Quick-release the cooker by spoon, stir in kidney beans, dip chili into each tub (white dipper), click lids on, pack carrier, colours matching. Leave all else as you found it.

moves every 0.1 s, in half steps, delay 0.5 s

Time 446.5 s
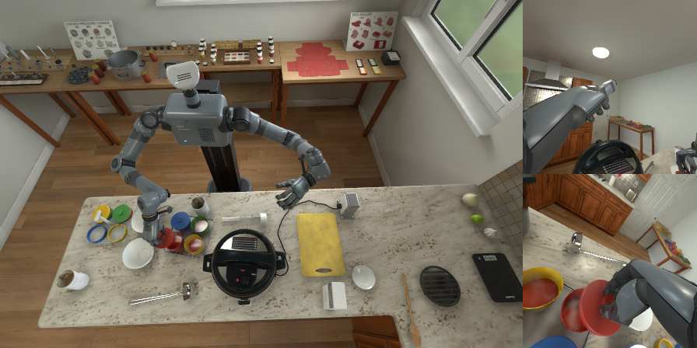C559 R382784335508600505477507403016t517528623i525560624m506562625r487554621e321756422 L515709352413540472507567574000t567405580i527419605m506415611r484421606e541751456

hold
hold
R498498501
hold
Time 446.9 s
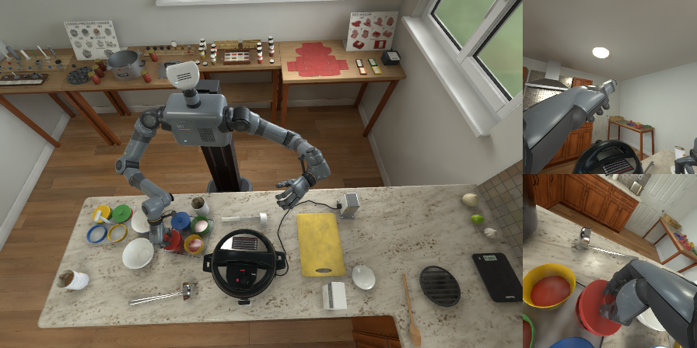C559 R385793335514599509478512403016t517528623i525560624m506562625r487554621e324760422 L515709352413541472507567574000t567405580i527419605m506415611r484421606e541751456

R498502501
R500506500
R503506501
R506504504
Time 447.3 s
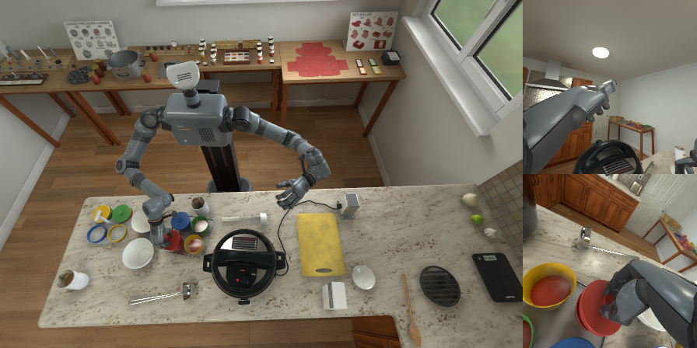C559 R385793335514599509478512403016t517528623i525560624m506562625r487554621e324760422 L515709352413540472507567574000t567405580i527419605m506415611r484421606e541752456

R509500507
R509500507
R509500507
R508502505499500503500
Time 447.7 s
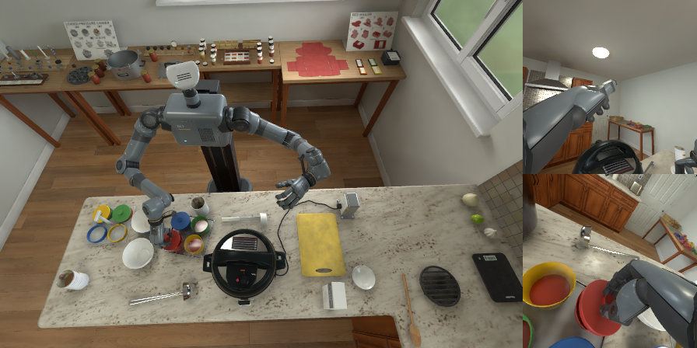C559 R385794335514599509478512403016t517528623i525560624m506562625r487554621e324760423 L515709352413540472507567574000t567405580i527419605m506415611r484421606e541752456

R508504505493500511500
R507508506489500517500
R506510504487500516500
R503510501492500512500
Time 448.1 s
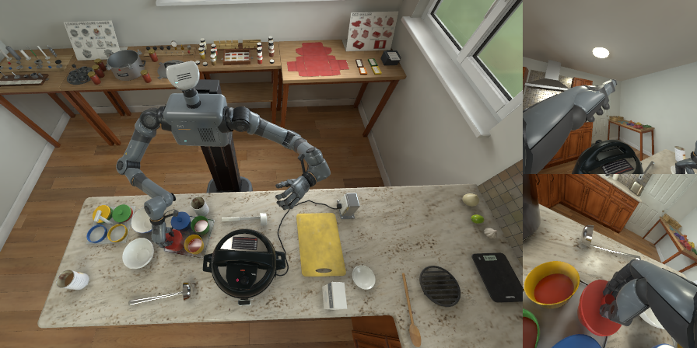C559 R386794337514599509478512403016t517528623i525560624m506562625r487554621e325761423 L515709352413540472507567574000t567405580i527419605m506415611r484421606e541752456

R500510500
R497508499499500503500e497494497
R497508499499500503500
R497510499
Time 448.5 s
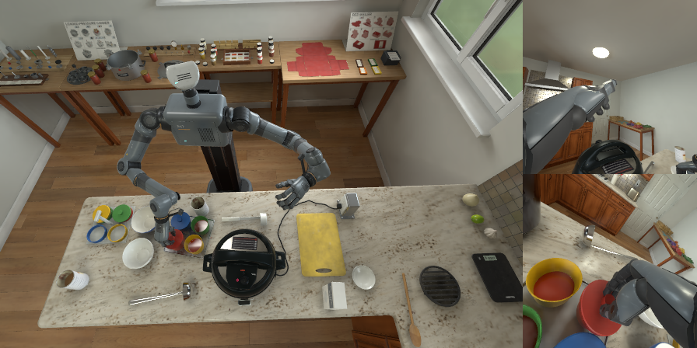C559 R388796337506600503477504403016t517528623i525560624m506562625r487554621e326761422 L515709352413540472507567574000t567405580i527419605m506415611r484421606e541752456

R498514501501500502500
R497516499
R497518499
R497520499
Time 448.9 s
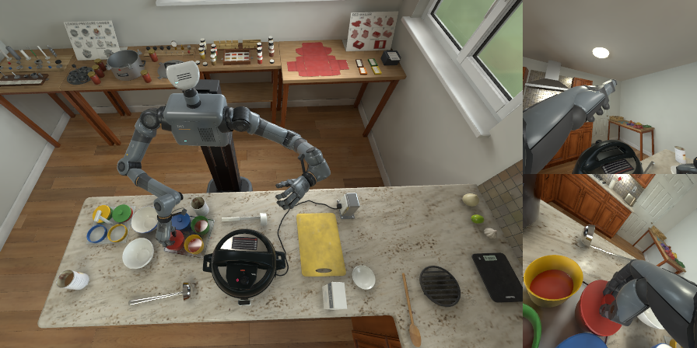C559 R388797337501600500477500403016t517528624i525560624m506561625r487554621e326761422 L515709352413540472507567574000t567405580i527419605m506415611r484421606e541751456

R497522499
R497524499
R497526499
R497528499
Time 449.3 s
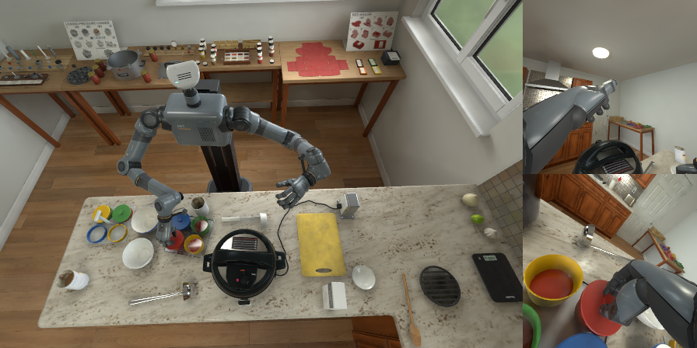C559 R388797337500600500477500403016t517528623i525560624m506561625r487554621e326761422 L515709353413540472507567574000t567405580i527419605m506415611r484421606e540751456

R497530499
hold
hold
hold
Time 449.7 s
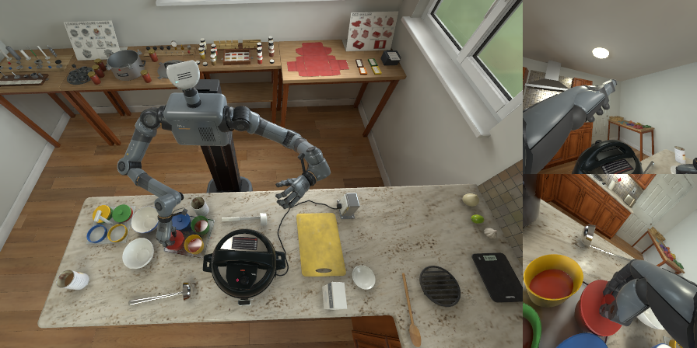C559 R388797337500600499477499403016t517528623i525560624m506561625r487554621e326761422 L515709353413540472507567574000t567405580i527419605m506415611r484421606e540752456

hold
hold
hold
hold
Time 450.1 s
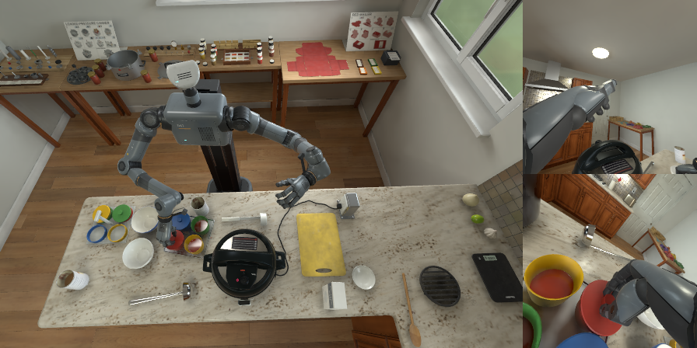C559 R388797337500600500477500403016t517528623i525560624m506561625r487554621e326761422 L515709353413540472507567574000t567405580i527419605m506415611r484421606e540752456

hold
hold
hold
hold
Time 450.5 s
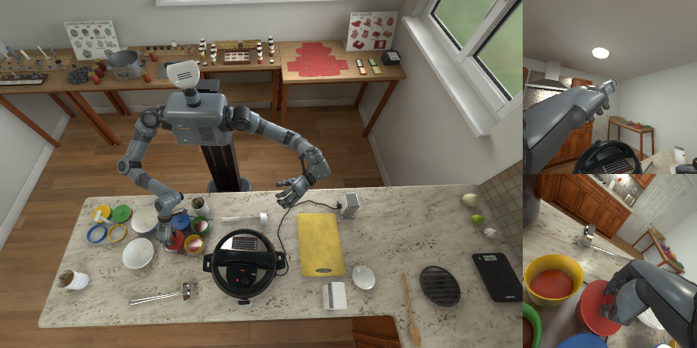C559 R388797337500600500477500403016t517528623i525560624m506561625r487554621e327761422 L515709353413540472507567574000t567405580i527419605m506415611r484421606e540752456

hold
hold
hold
hold
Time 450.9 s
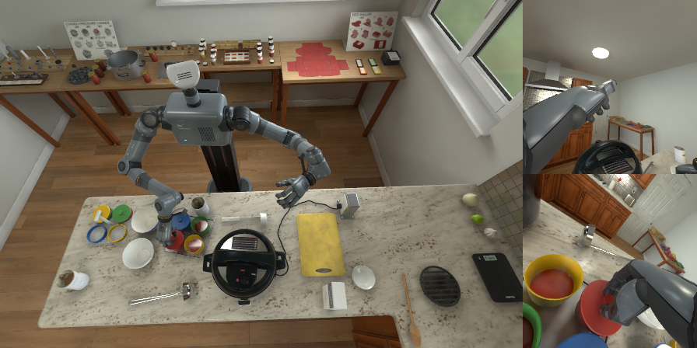C559 R388797337500600500477500403016t517528623i525560624m506561625r487554621e327761422 L515709353413540472507567574000t567405580i527419605m506415611r484421606e540752456

hold
hold
hold
hold
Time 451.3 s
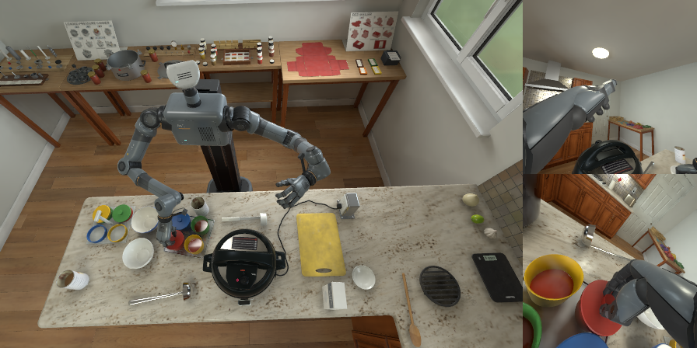C559 R388797337500600500477500403016t517528623i525560624m506561625r487554621e327761422 L515709353413540472507567574000t567405580i527419605m506415611r484421606e540752456

hold
hold
hold
hold
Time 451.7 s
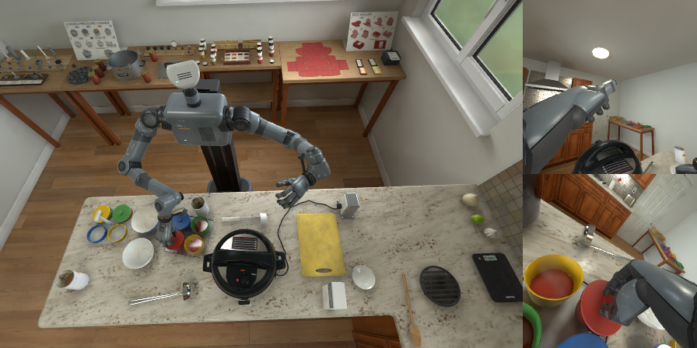C559 R388797337500600500477500403016t517528623i525560624m506561625r487554621e327761422 L515709353413540472507567574000t567405580i527419605m506415611r484421606e540752456

hold
hold
hold
hold
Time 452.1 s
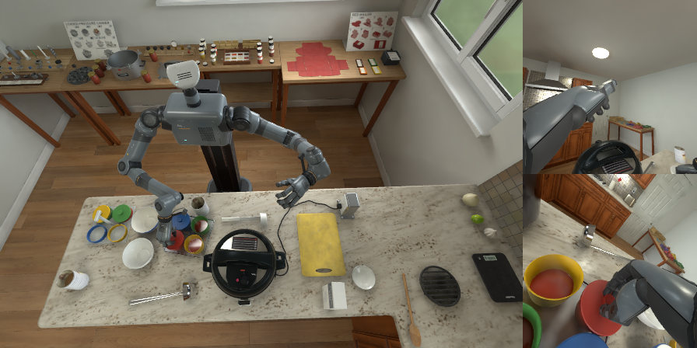C559 R388797337500600500477500403016t517528623i525560624m506561625r487554621e327761422 L515709353413540472507567574000t567405580i527419605m506415611r484421606e540752456

R498504494
hold
hold
hold
